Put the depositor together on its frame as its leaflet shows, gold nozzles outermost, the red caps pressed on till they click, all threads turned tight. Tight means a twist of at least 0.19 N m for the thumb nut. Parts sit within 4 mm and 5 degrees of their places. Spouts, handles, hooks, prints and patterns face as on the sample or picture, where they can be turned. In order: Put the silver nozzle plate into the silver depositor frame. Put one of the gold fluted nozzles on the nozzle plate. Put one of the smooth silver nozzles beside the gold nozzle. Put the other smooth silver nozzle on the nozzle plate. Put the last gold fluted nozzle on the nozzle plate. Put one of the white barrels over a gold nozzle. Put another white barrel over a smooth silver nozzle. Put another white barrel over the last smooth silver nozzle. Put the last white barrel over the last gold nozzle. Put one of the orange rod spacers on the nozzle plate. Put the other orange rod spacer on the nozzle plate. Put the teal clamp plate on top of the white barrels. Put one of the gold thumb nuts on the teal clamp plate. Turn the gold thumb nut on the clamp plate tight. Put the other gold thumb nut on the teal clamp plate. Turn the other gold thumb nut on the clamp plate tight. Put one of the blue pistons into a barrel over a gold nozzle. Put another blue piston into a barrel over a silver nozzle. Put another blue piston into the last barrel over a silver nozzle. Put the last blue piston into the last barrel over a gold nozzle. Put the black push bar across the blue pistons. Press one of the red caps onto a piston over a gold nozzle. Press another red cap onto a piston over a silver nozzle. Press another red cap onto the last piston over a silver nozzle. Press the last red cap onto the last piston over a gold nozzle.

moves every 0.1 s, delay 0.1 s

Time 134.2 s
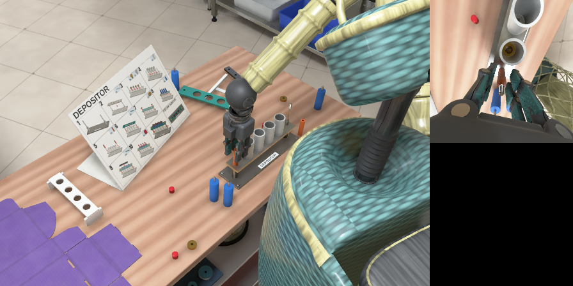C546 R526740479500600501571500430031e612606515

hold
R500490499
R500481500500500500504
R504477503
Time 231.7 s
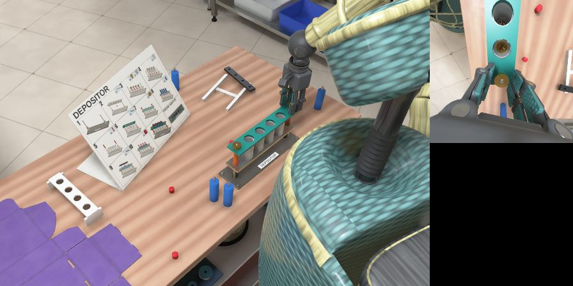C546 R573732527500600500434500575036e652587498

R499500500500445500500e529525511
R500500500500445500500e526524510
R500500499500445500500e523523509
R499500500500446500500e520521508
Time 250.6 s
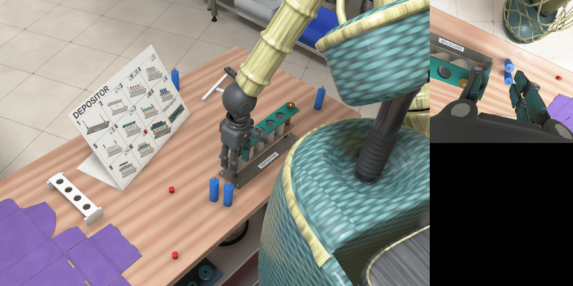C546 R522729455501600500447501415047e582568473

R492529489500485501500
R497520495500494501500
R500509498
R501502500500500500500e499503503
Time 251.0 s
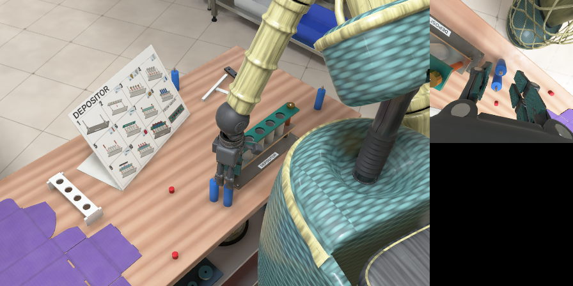C546 R520738452500600500459500409047e570572471

hold
hold
R500508500
R501516500
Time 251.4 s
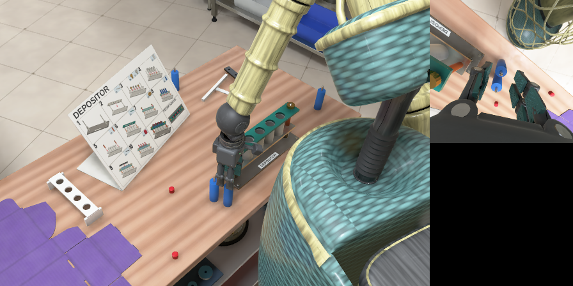C546 R520739452500600500459500409047e569573472

R501522500
R500524501
R500520500
R500513500
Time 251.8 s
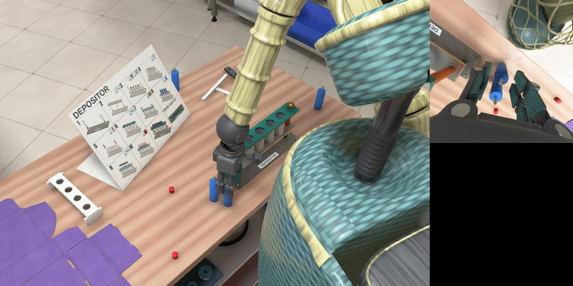C546 R520749452500600500459500409047e557577467

hold
hold
hold
R500500499500500500460
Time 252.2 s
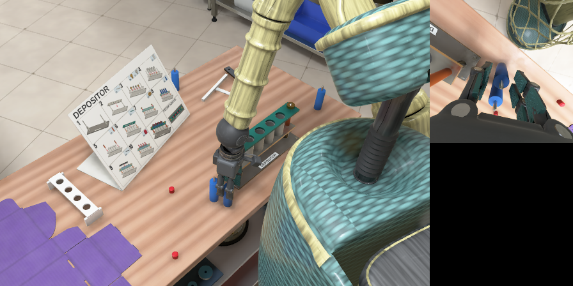C546 R521750452500600500459500409047e555578466

R500500499499500500460
R500500500500500500460
R500500501500500500466
hold
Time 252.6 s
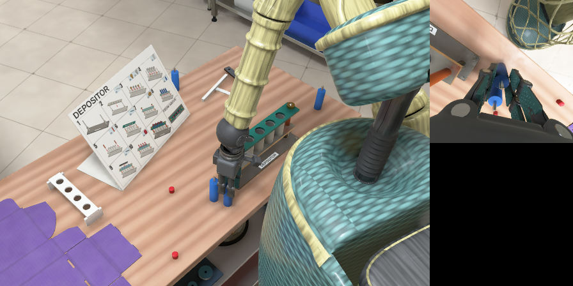C546 R521750452500600500459500409027e556578467

hold
hold
hold
hold
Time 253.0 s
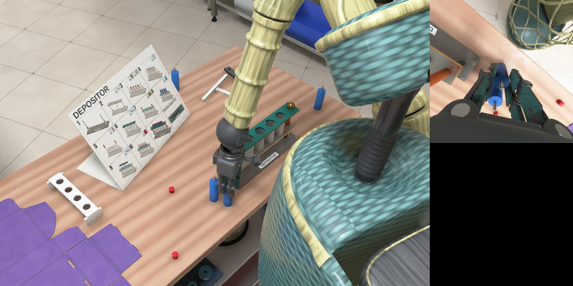C546 R520750452500600499459500409027e556578467

hold
hold
R500491500
R500481500e524491511
R501472500e535488516
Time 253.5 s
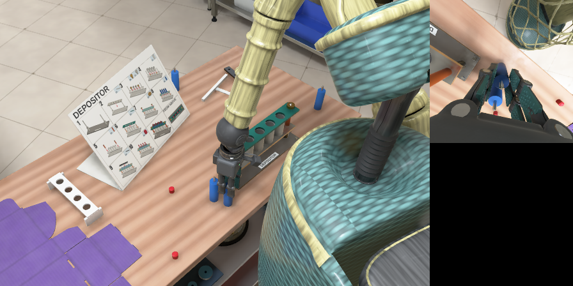C546 R520748452500600500459500409027e561576469

R501468500e540488516
R500466501500499500500e542488514
R500465501500498500500e542490513
R501463502500497500500e545491513
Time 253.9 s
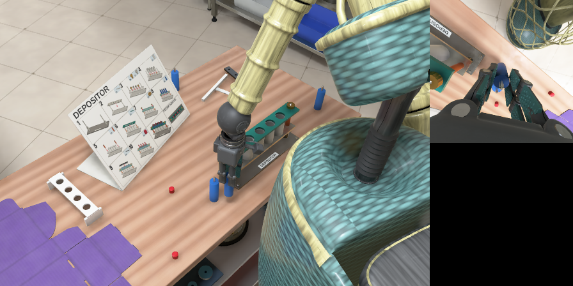C546 R520734452500600500460500408027e579571475

R503460505500495500500
R504455510500491500500
R506454514500487500500e559500521
R507461518500483500500e554506523
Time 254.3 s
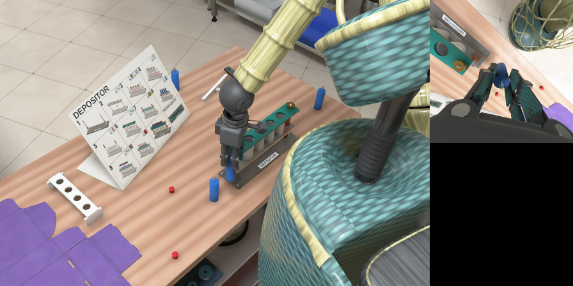C546 R522716455500600500470500404027e602568481

R508471520500481499500e544510521
R507481520500481499500
R507488520500481500500
R507494520500481500500
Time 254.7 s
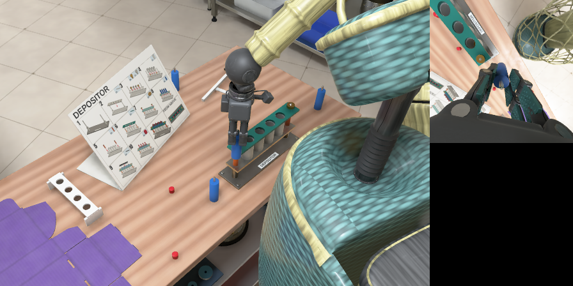C546 R526704464500600500498500400027e619573489

R508497520500481500500
R508499520500481500500e521518517
R508501520501482500500e520518517
R508502520501482500500
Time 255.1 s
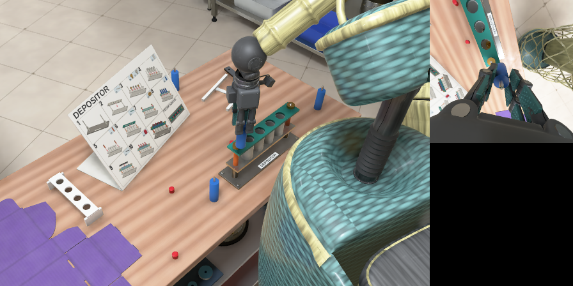C546 R529703473500600499527500404027e629581497

R508502520500481500500
R508502519500481499500
R508503519501481499500
R507504518500482500500e516518512
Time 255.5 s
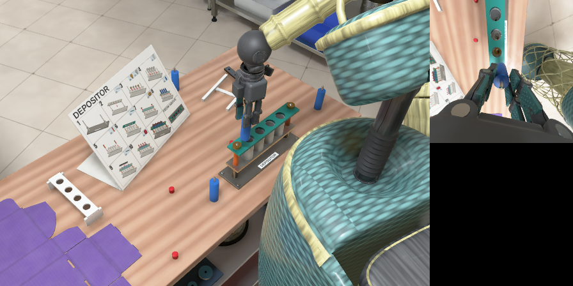C546 R533704482500600500553500415027e636587502

R507505517500484500500e516519512
R505506513500488500500
R503507508501492500500
R501504503
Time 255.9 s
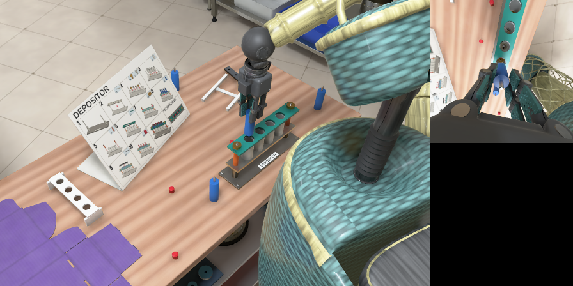C546 R536707488500600500570500429027e641594506

R500500500500499500500
hold
hold
R499507499
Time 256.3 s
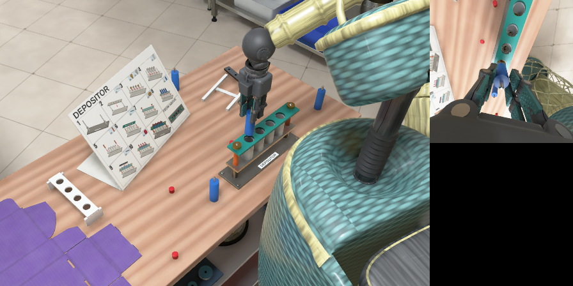C546 R536708489500600500571500430027e642594506

R499513498499500499500
R499515499
R500513500
R500513500
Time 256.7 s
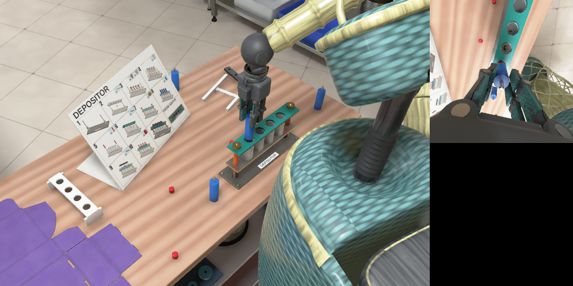C546 R536713489501600499571499430027e638596508

R500514499e494508506
R499521499e492511508
R500527500e488512509
R500529500e487512509
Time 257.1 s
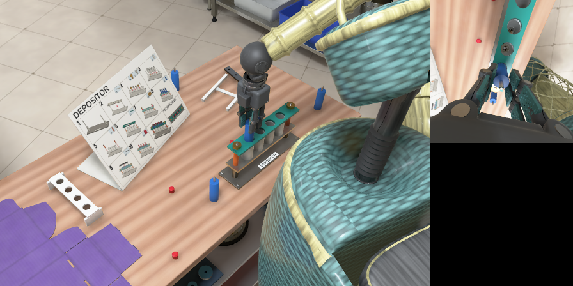C546 R536721489501600499571499430027e635600511

R499527499e486511508
R499519499
R500512499
hold
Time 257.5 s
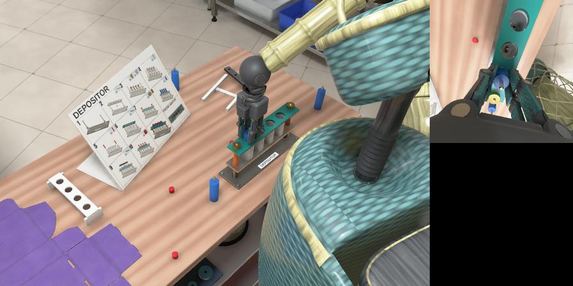C546 R536731489501600499571499430027e631603514

hold
R499503499500500500516
hold
hold
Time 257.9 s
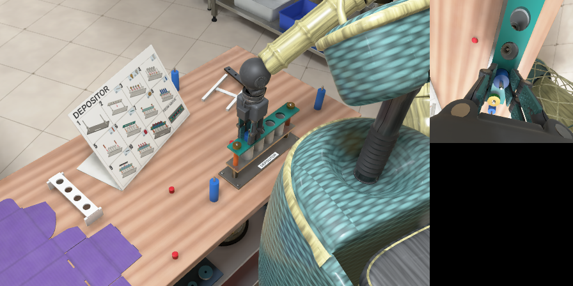C546 R536731489501600499571499430032e630603514

hold
hold
hold
hold
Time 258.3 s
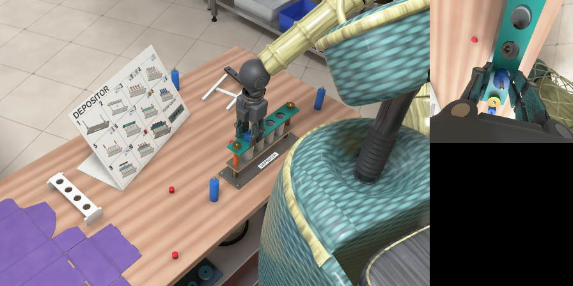C546 R536732489501600499571499430043e630603514

R500492499
R499484498500500500504
R494475492
R487472484e494486491
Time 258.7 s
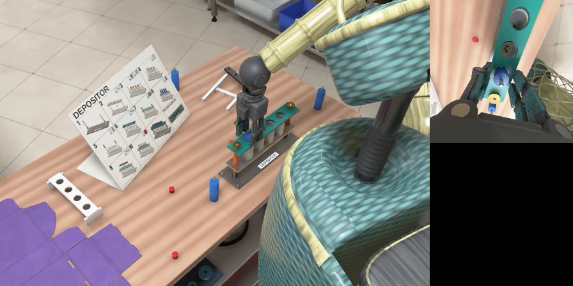C546 R535727488501600499571499430047e631600512

R477480473e478487492
R471491466e462488493
R469502462500500500500e452491493
R469509462e448495493
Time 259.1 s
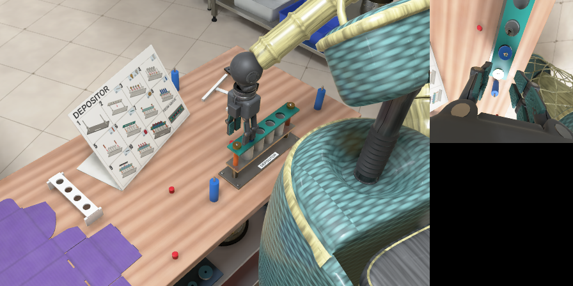C546 R525720476501600499571499430047e616594508

R470516463500500501500e446500493
R472521466e447504493
R477528472e450509495
R483530480e458512497
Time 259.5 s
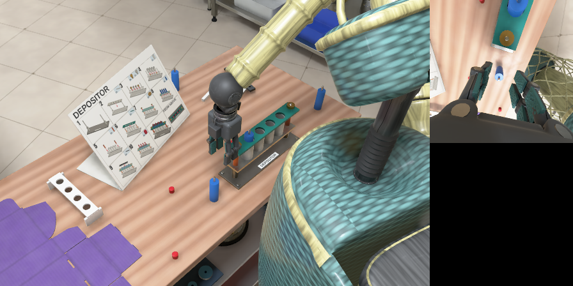C546 R513728461501600500571499430047e593595505

R491525489500500501500e472511499
R497518496e485508500
R500509499e495505501
hold
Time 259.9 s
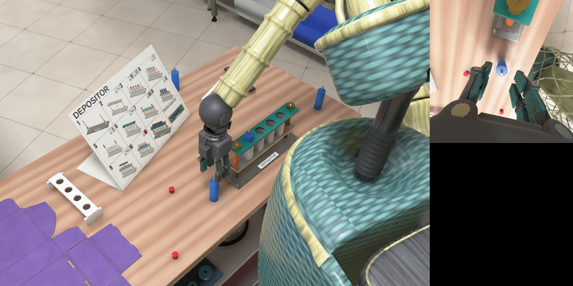C546 R509738457500600500571500430047e584599505

hold
hold
R500508499
R501517499
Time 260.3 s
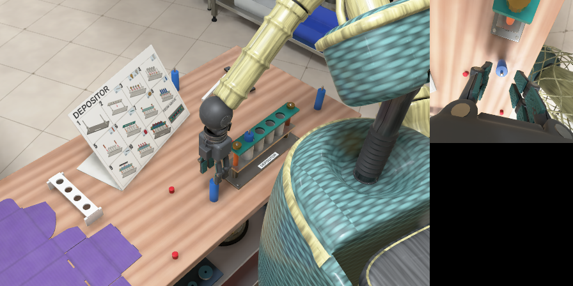C546 R509739456500600500571500430047e584600505

R500523500
R500525501e485515504
R500521500e488514504
R501513500
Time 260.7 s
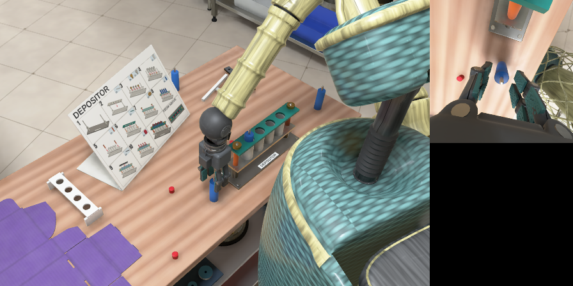C546 R509749456500600500571500430047e578605506

R500505499
R500501499
hold
R500500500500500500460
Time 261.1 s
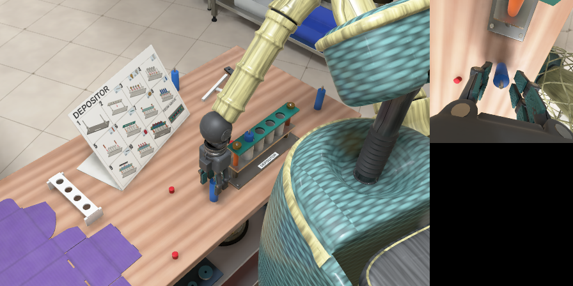C546 R509750456500600500571500430047e577606506

R500500500500500500460
R500500499500500500460
R500500499500500500466
R500500500
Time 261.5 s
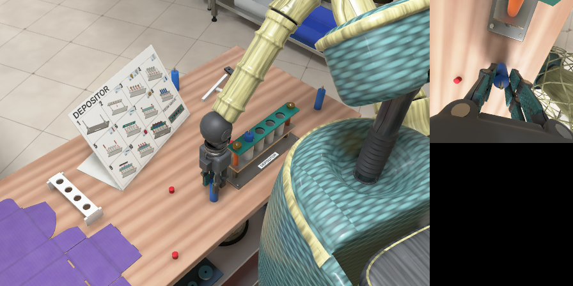C546 R509750456500600500571500430027e577606506

hold
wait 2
R500491500
R500481500
R500472499e517486498
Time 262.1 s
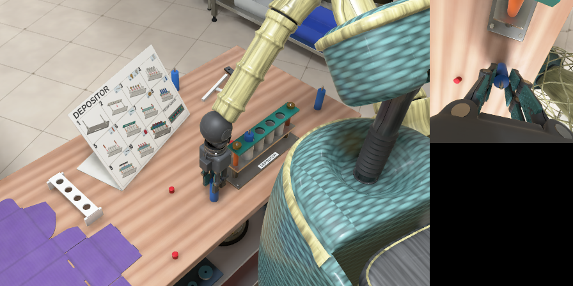C546 R509748456500600500571500430027e579603506

R501466500e521485498
R501462502e525483497
R503459504e529482496
R506454507e537482498
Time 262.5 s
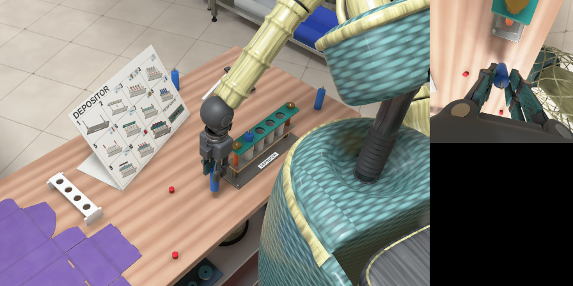C546 R510733457500600500571500430027e590595504

R510450512e545482499
R516452519e551486499
R521456524e555490500
R526462530e558495501
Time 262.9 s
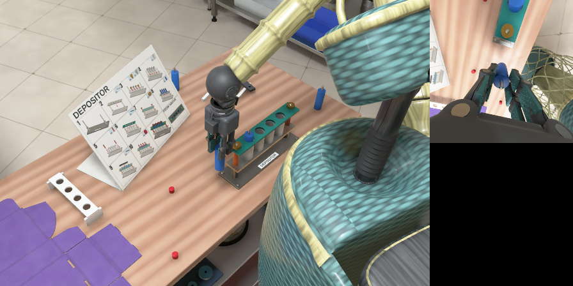C546 R515712463499600500571500430027e612589504

R529468535e558500502
R532476538e557506502
R533483541e556509502
R535490542e553513502
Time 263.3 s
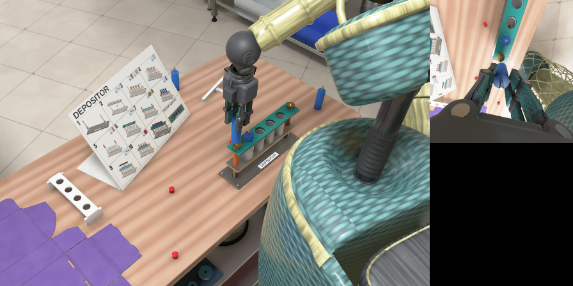C546 R528699478499600499572500430027e638591505

R535497542e549516502
R531510537e537518503
R524522530e524519506
R514525518e509515507
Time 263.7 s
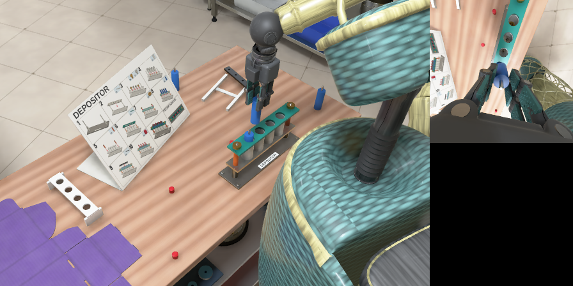C546 R543701495499600499571500430027e655599506

R505521507e500509506
R500512501
hold
R500500500
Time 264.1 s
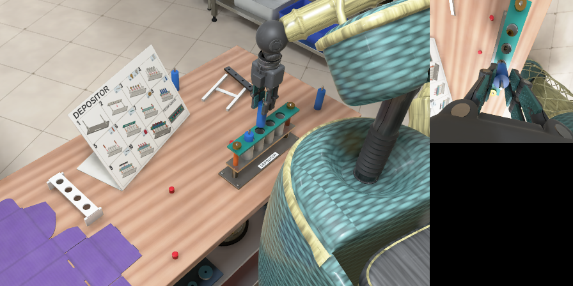C546 R545708498500600500571500430027e655601508

hold
hold
hold
R499506499
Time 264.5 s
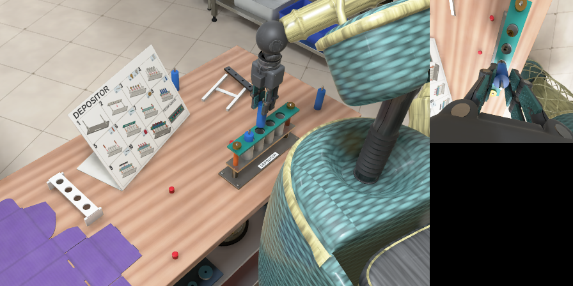C546 R545708498500600500571500430027e655601508

R499513500
R499515500
R499513500
R500513499
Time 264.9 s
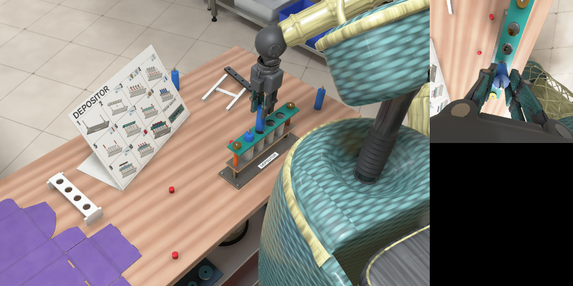C546 R545713498500600500571500430027e653603509

R501515499e495507505
R500522500e493510508
R500528500e490512509
R500528500e489511509
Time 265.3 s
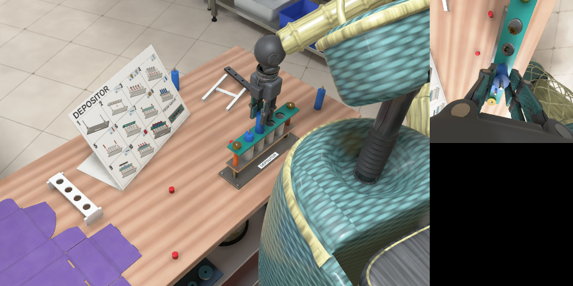C546 R545722498500600500571500430027e649607513

R500524499e490510508
R500517499e492507505
R500511500e495505503
R500505500e498503502
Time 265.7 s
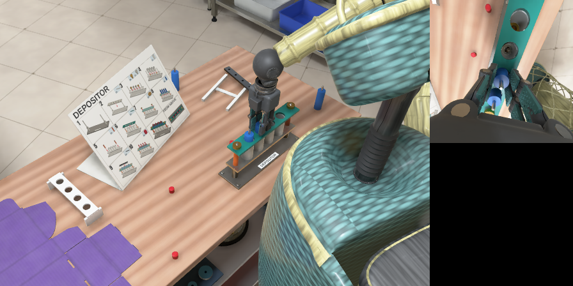C546 R545731498500600500571500430027e646610515

hold
hold
hold
R500502500500500500516
hold
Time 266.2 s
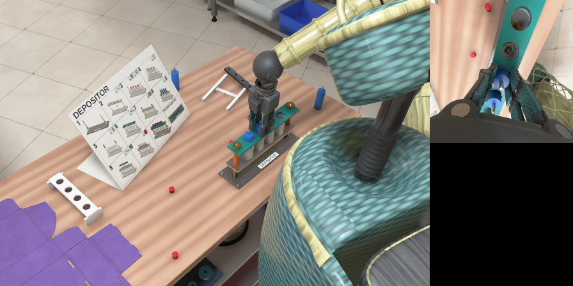C546 R545731498500600500571500430027e646610515

hold
hold
hold
hold
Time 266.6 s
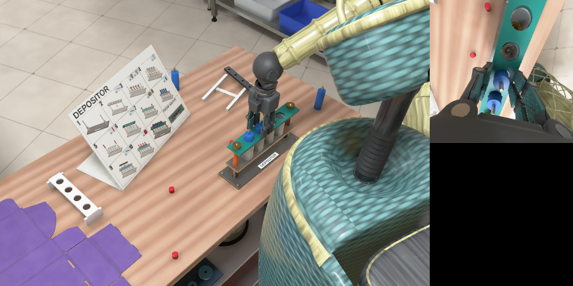C546 R545732498500600500571500430043e646610515

hold
hold
R499491500
R499481500
R498471501e510489491
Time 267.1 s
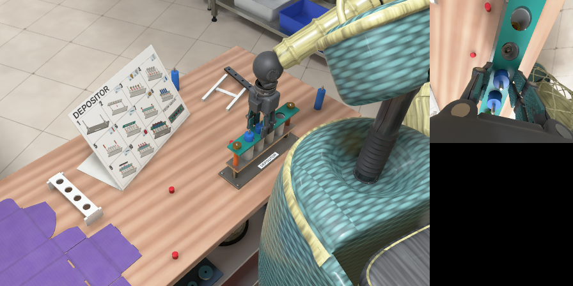C546 R545729498500600500571500430043e647608514

R495467504500500500504e510489491
R486472518e499493496
R474482531e485497502
R467495539e474505508
